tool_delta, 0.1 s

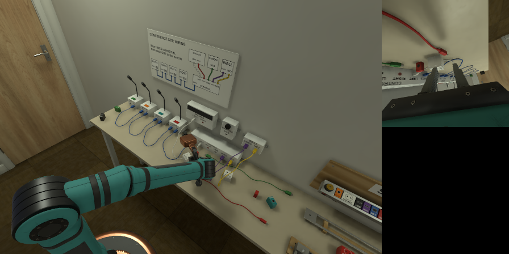R 23 812 635, -34 68 65, -88 1 -47, 36. Base. Camera 880, 3 65 76, 100 -5 0

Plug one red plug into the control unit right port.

R507500507499500500500 B500500500
